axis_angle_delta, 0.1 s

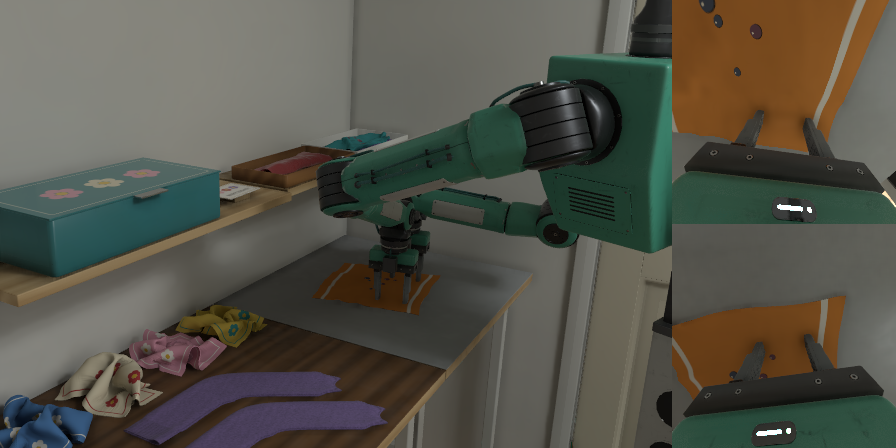R 670 -93 13, 0 0 -100, -86 -51 0, 59. L 588 40 13, 0 0 -100, -86 -51 0, 59. Base. Camera -526 1200 689, 72 -63 -30, -65 -76 3

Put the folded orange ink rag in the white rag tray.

right position: 0.0 0.0 -0.2; rotation: -0.85 0.53 0.03 0.6; gripper: 4.9
left position: 0.0 0.1 -0.2; gripper: 4.9
base: 0.0 0.0 0.0
